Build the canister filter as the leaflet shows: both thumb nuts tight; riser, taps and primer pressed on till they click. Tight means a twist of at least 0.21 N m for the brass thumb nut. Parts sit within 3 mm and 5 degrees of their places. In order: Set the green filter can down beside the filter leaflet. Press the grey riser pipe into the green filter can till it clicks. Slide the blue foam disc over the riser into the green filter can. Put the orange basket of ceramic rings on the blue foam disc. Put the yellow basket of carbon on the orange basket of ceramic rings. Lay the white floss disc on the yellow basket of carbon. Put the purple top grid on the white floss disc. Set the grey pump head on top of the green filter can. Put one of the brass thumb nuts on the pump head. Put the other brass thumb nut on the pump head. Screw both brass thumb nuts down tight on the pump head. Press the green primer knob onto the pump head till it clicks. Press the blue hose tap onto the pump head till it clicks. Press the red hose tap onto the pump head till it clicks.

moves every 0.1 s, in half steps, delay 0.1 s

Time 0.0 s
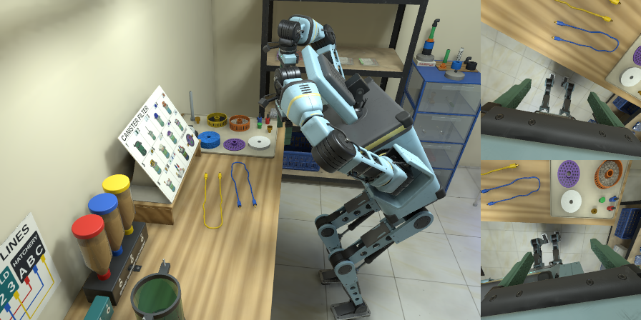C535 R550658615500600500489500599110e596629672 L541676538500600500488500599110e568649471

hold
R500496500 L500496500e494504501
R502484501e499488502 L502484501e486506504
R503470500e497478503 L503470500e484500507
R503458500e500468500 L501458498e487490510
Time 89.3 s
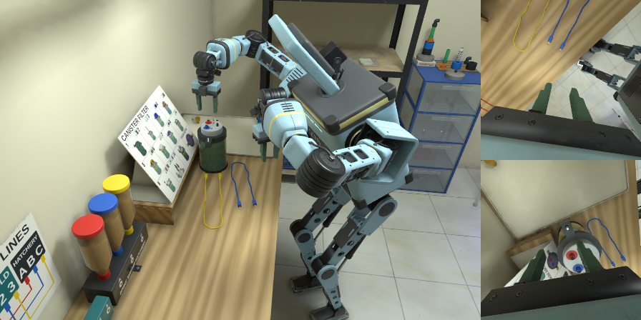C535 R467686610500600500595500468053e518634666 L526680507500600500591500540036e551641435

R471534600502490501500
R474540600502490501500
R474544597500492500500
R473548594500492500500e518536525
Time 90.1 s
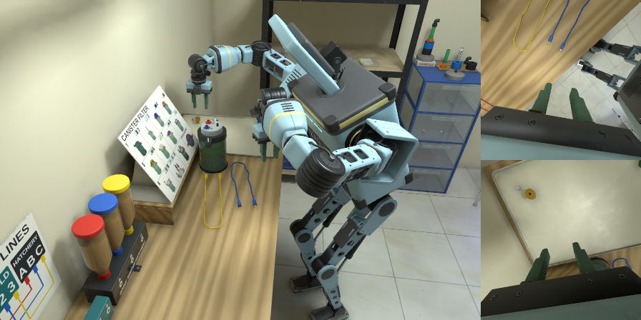C535 R455706653500600499598500482046e527649680 L526680507500600500591500540036e551641435

R475562585500492500500
R478564585500492500500
R478566582502492501500
R477564579502494501500
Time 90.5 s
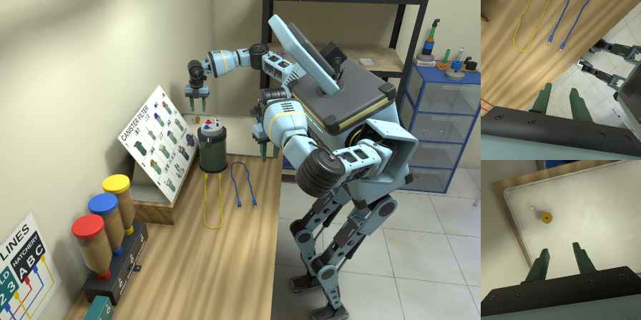C535 R450720672501600499599499489046e526653680 L526680507500600500591500540036e551641435

R481552562
R487536541502498501500
R494518521
hold
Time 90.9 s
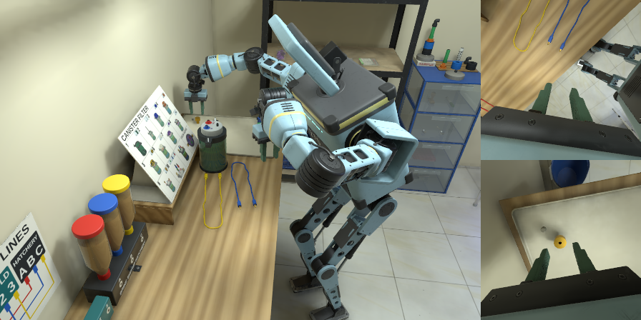C535 R446730684500600500600500491046e521656677 L526680507500600500591500540036e551641435

hold
R498500499
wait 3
R500520500
R500540500
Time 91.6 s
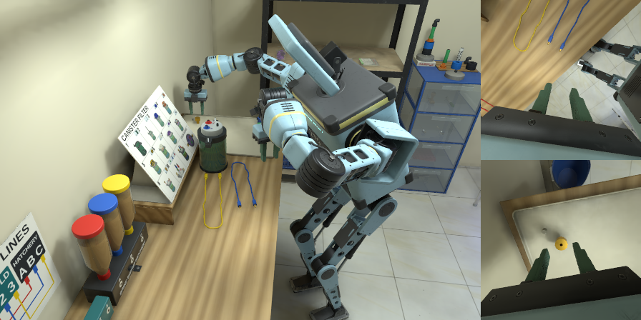C535 R446731684500600500600500491046e521657676 L526680507500600500591500540036e551641435

R500544500
R498536499
R500520500
hold
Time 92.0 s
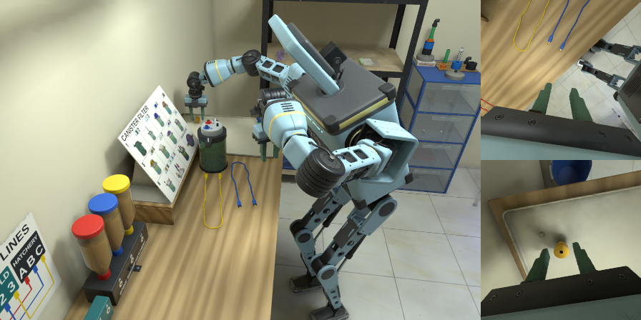C535 R446739684500600500600500491046e519659675 L526680507500600500591500540036e551641435

R500500500
R500500500500500500468
hold
hold
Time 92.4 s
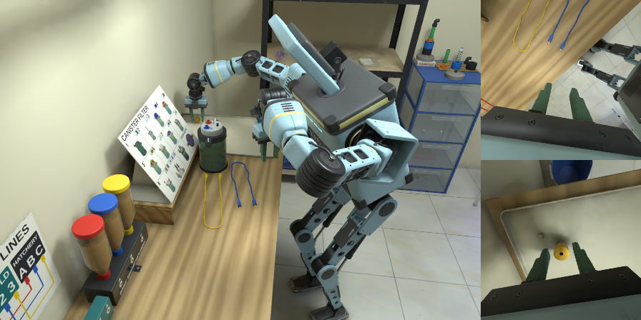C535 R446740684500600500600500491037e519660675 L526680507500600500591500540036e551641435

hold
hold
hold
R502474494e511494509
R503448484e519488515
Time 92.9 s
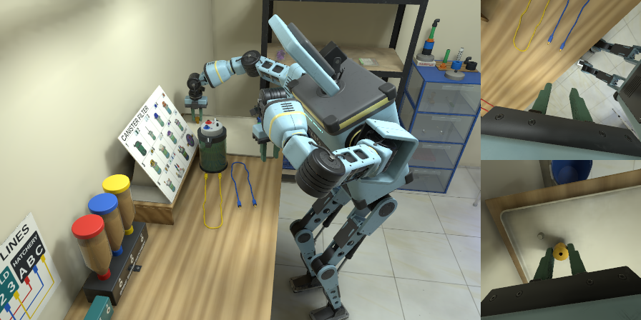C535 R446740684500600500600500491027e519660675 L526680507500600500591500540036e551641435

R508428465
R511420448
R514418434498502499500
R515422427
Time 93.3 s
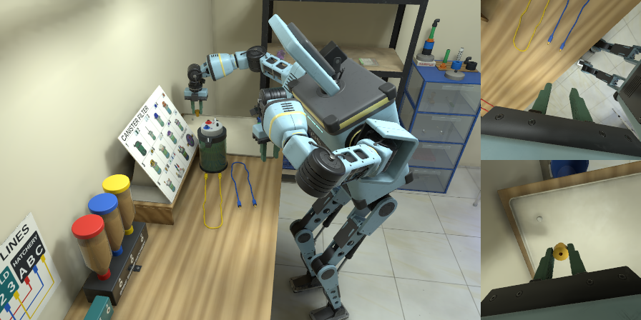C535 R448723675499600500600501491027e524655679 L526680507500600500591500540036e551641435

R517430424498504499500
R517432421
R517434418500504500500
R518436417500506500500
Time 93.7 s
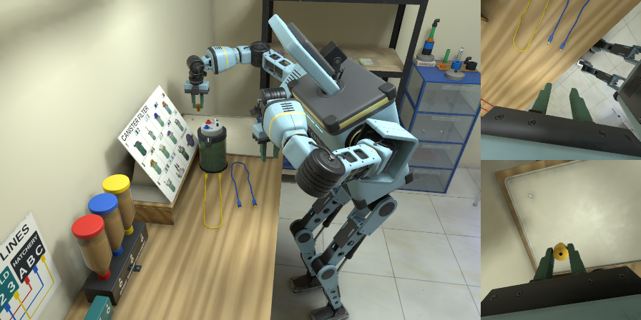C535 R452707658500600500599500488027e526650680 L526680507500600500591500540036e551641435

R519440415498506499500e492478488
R519444413498504499500
R519448410498504499500
R518448407500506500500
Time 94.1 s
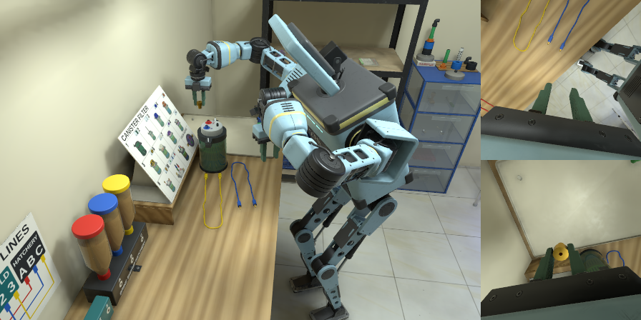C535 R456695639500600500599500484027e525644677 L526680507500600500591500540036e551641435

R521454407500506500500
R521458404498506499500e475470464
R521464404498506499500
R522472402500506500500
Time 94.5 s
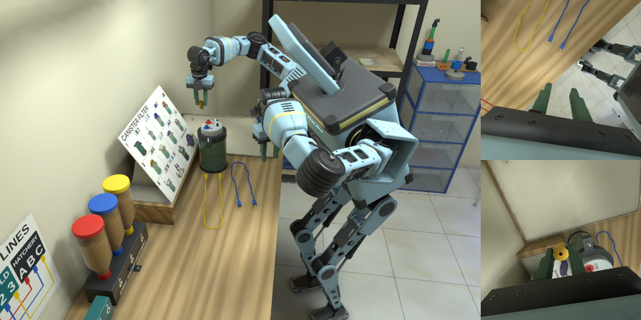C535 R461685619500600500598500480027e520636670 L526680507500600500591500540036e551641435

R522476399500504500500
R523484398498504499500
R521496397498504499500
R522506399500504500500e469482439
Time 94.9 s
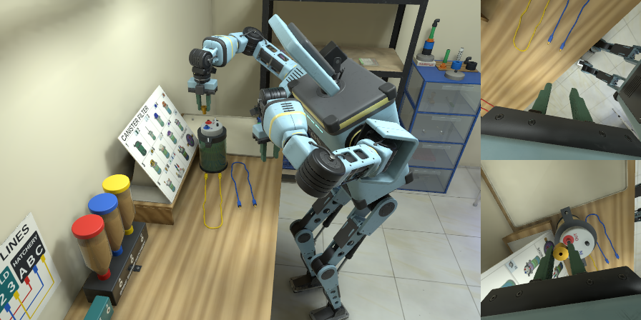C535 R466681596500600500597500476027e514628659 L526680507500600500591500540036e551641435

R522520402
R520530408497502500500
R517530431
R511524458
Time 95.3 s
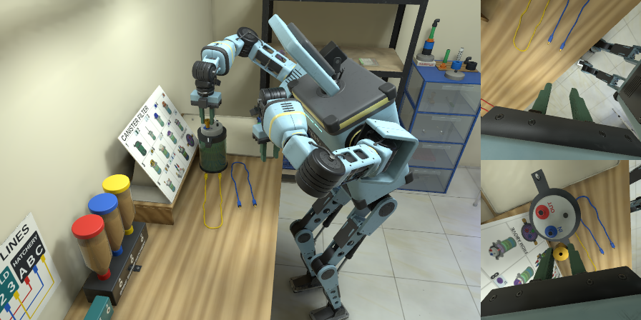C535 R470685576500600500597500474027e508625645 L526680507500600500591500540036e551641435

R503516480
hold
R500500500
hold
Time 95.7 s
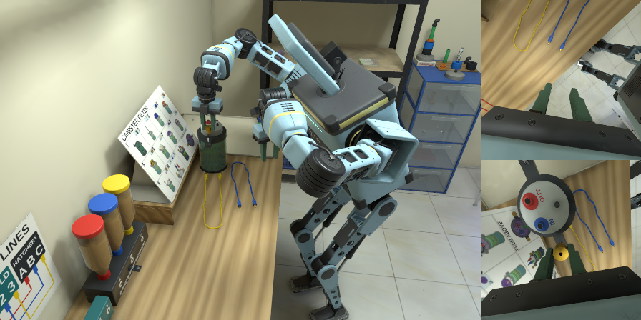C535 R471688572500600500597500474027e506625640 L526680507500600500591500540036e551641435

hold
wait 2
R496506492
R493514484
R496518486
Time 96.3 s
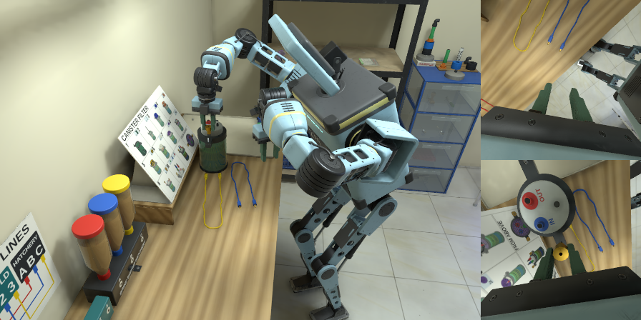C535 R471688571500600500597500474027e505625640 L526680507500600500591500540036e551641435

R498516493
R500512500
R502510501
R500506500
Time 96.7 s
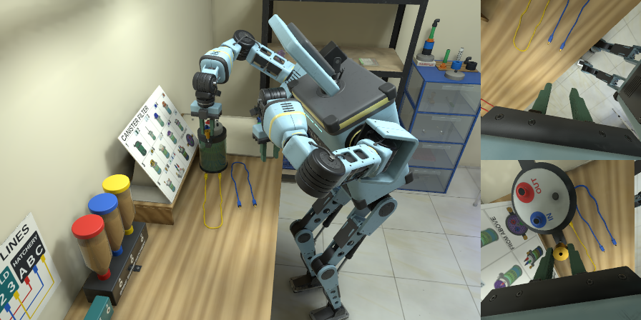C535 R470692569500600500597500474027e504626638 L526680507500600500591500540036e551641435

hold
R500500500
hold
Re496508502
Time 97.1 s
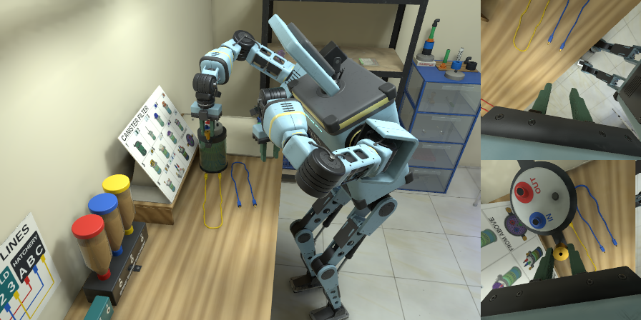C535 R470693569500600500597500474027e504626638 L526680507500600500591500540036e551641435

R500508500
R500516500500500500510e493516502
R500512500500500500509e495514503
hold
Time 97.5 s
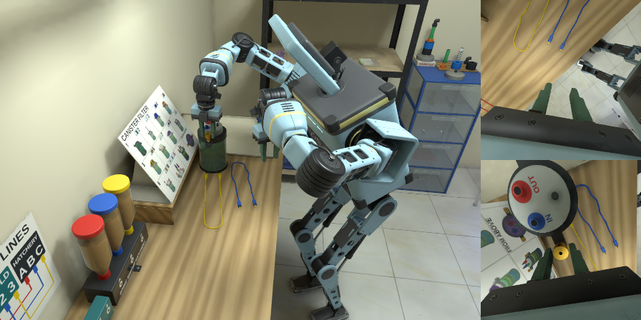C535 R470695569500600500597500474037e503628638 L526680507500600500591500540036e551641435

hold
R500498500
R500482500
R500464500
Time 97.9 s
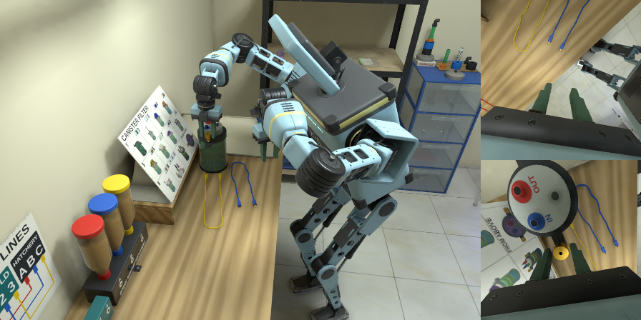C535 R470695569500600500597500474036e503629639 L526680507500600500591500540036e551641435

R500458500
R501462498
R500480500
R500494500
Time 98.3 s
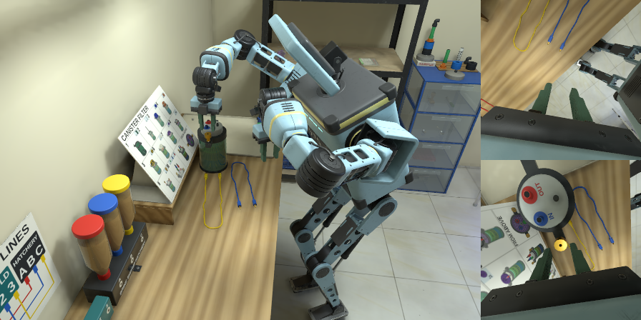C535 R470687569500600500597500474036e504626639 L526680507500600500591500540036e551641435

hold
hold
B500500499
B500502490
B501506475
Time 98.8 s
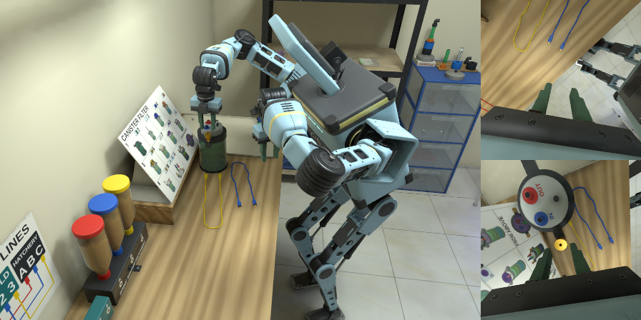C535 R470686570500600500596500474036e505625639 L526680507500600500592500540036e550641435

B503509458
B504512444
B504514437
B504514436
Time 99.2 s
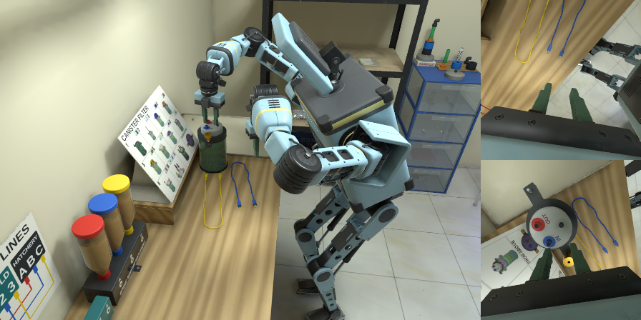C535 R473687584500600500592500461036e515625646 L520680514500600500596500527036e537641439

B503512441
B503510450
B502508463
B501504481
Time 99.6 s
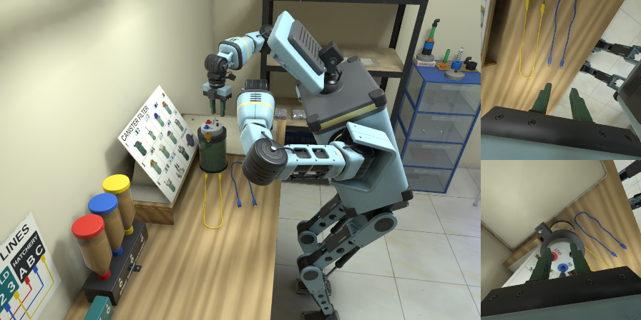C535 R480686600500600500584500446036e532625655 L514680524500600500599500510036e517641447

hold
hold
hold
hold
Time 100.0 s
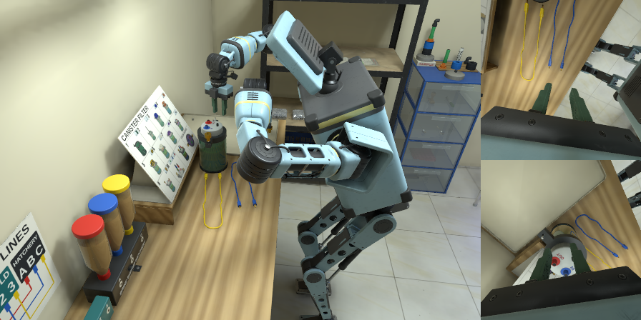C535 R481686602500600500583500444036e536625657 L514680525500600500600500508036e513641449

R503502503500500500510
R517514517
R534526535500498500500
R551538551
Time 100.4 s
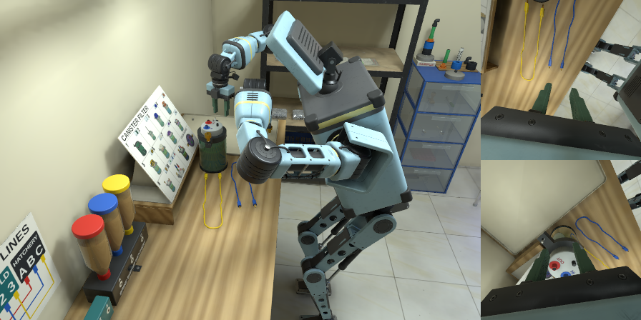C535 R483689605500600500583500444046e537626658 L514680525500600500600500508036e513641449

R562546563500496500500
R568550565500496500500
R570552566500496500500e564544567
R569552568500494500500e570554566
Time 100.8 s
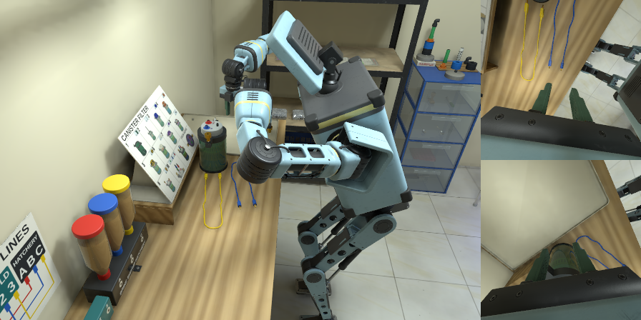C535 R497699618500600500584500447046e548631672 L514680525500600500600500508036e513641449

R569552568501494498500
R567550567501494498500
R567550567
R567552567500496500500
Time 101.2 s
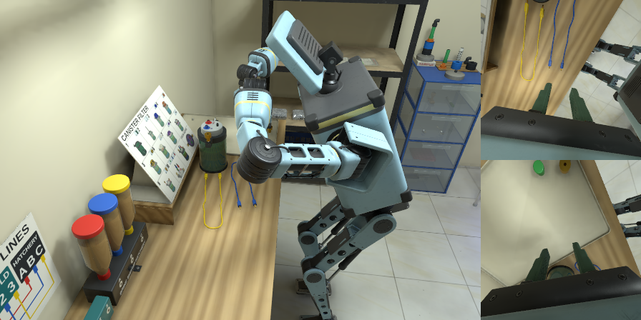C535 R512710633500600500587500450046e565643685 L514680525500600500600500508036e513641449

R569552568501494498500
R567550567501494498500
R570552566501496498500
R568550565501496498500
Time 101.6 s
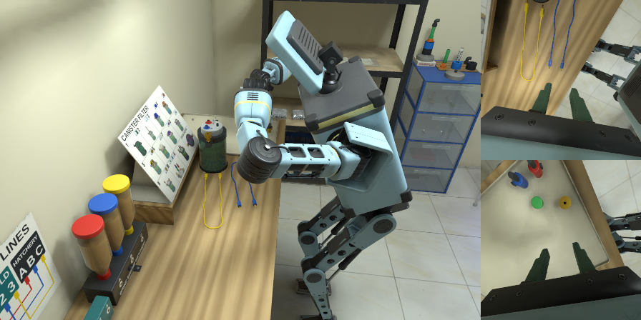C535 R527722648500600500589500454046e587661693 L514680525500600500600500508036e513641449

R562548563e608584484
R550536550503498500500
R535526536503498500500
R516512518
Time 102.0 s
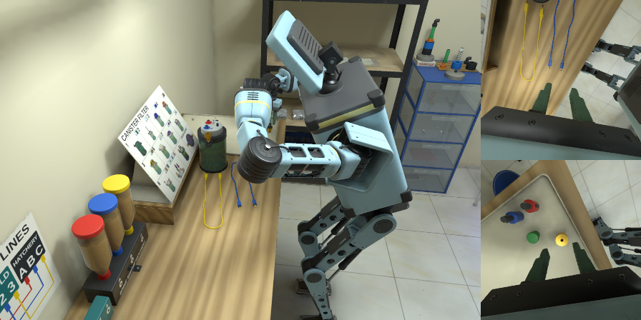C535 R539731660500600500590500456046e610680689 L514680525500600500600500508036e513640449

R504504508
hold
hold
hold
R500518497
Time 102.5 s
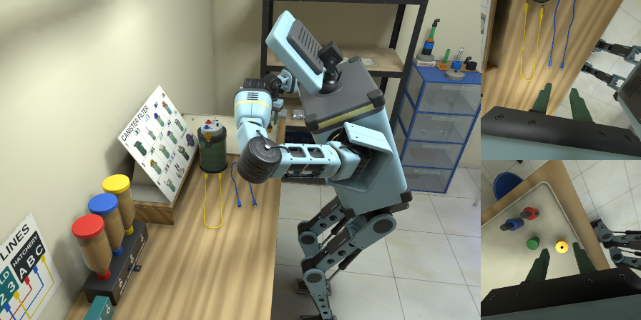C535 R541732662500600500590500456046e613682688 L514680525500600500600500508036e513641449

R499534494
R500538497
R498534499
R500520500
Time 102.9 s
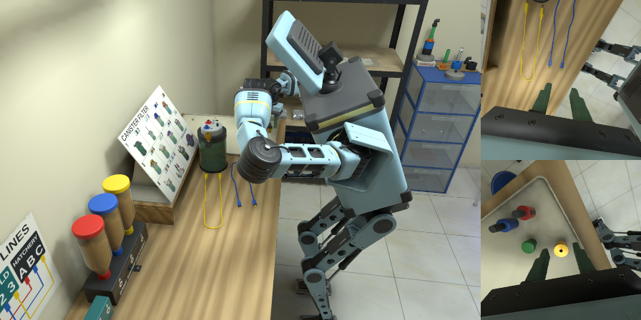C535 R541738661500600500590500456046e613682688 L514680525500600500600500508036e513640449

R500506500
hold
R500498500500500500468
R500500500
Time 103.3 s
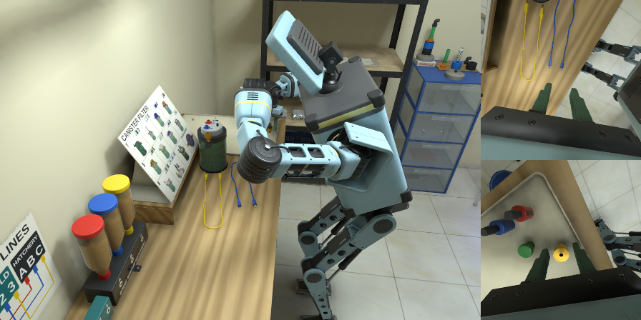C535 R540740661500600500590500456046e613682688 L514680525500600500600500508036e513640449

hold
hold
hold
hold
R494474498 L483502517500478500508
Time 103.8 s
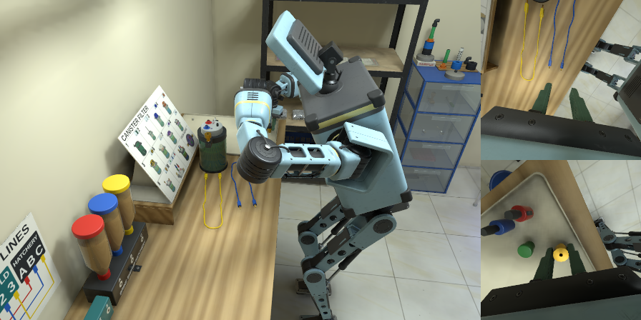C535 R540740661500600500590500456027e613682688 L514680525500600500600500508036e513640449

R486446492500498500500 L465504534500454500500
R472426480500488500500 L454504545500434500500
R457418468498476499500 L451504548500418500500
R443418459498458499500 L454504545500410500500e493476543
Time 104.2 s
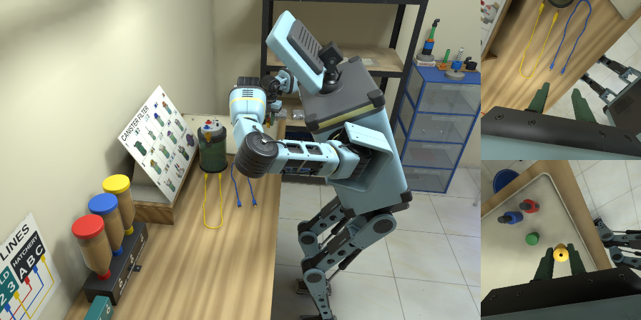C535 R537731659500600500591500459026e608679690 L508681531500600500593500538044e511639455

R438422456500438500500 L456502542500410500500
R435430453500426500500 L460500537500412500500
R434434452499418502500 L463502537502412501500
R432440451499412502500e414418480 L463502537502410501500
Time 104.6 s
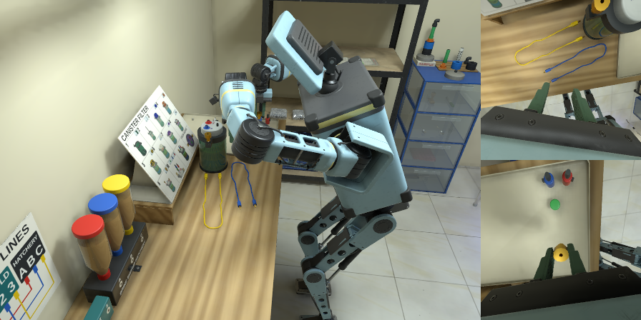C535 R524713649500600501600500502026e588661693 L498681541501600500548500588044e510635465

R430442449500408500500e414428472 L463502537500410500500e500482541
R430448449500406500500 L466502537500410500500e500484541
R429450448499406502500 L464502535500410500500e502486540
R427456447499408502500 L463504537502412501500e502488542
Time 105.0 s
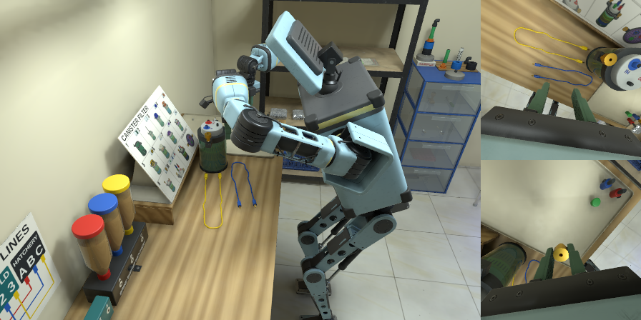C535 R509700638500600501576499565026e569643687 L490682549501600500481500598044e509632474

R423458446500410500500 L463506537500412503500
R420462443500416500500 L462506538500412500500
R418468439499422502500 L459508542500410500500
R418478439499432502500e425488437 L455512543500412500500e503502564
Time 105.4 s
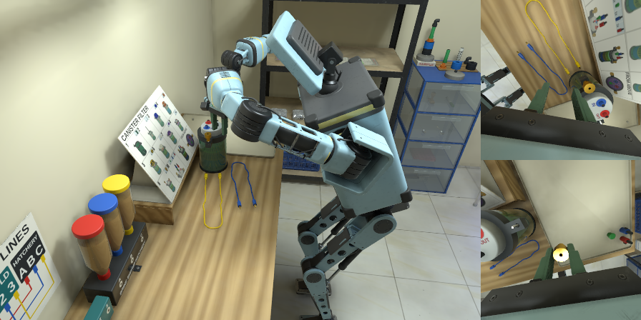C535 R492691626501600500518500598026e551633675 L482683557500600500424500564044e509630485

R421486445502446501500e428496437 L455512546502418501500e505506568
R435496456502468501500 L459512542500436503500e505512561
R457504471 L471512530502458501500e502514548
R478504485 L485508516502478501500
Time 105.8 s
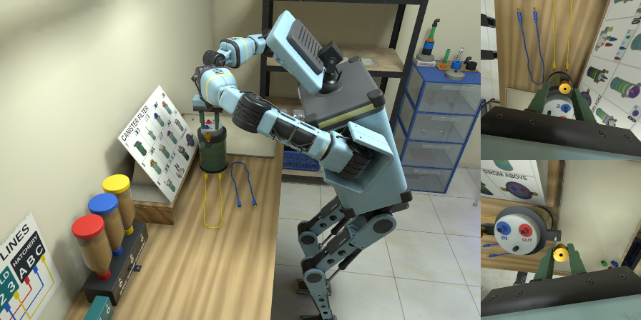C535 R475688613501600500478500598026e536631661 L472685567500600500401500510044e510632500

L495502506
hold
L500500500500500500500
hold
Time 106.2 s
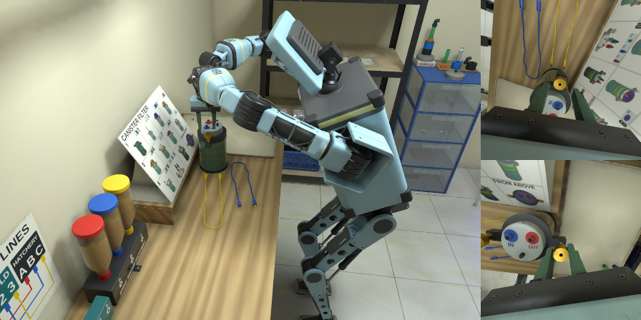C535 R473688611500600500478500597026e534632659 L470686569500600500400500500044e510634503

hold
hold
R508508499 L502512504
R514518498 L501524506
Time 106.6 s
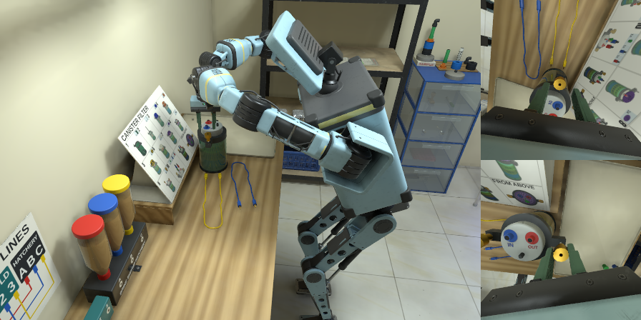C535 R473688611500600500478500598026e534632659 L470687569500600500400500500044e510634503

R510520500 L502532504
R502516501 L500534503
R500512500 L500532500
R500510500 L498526499
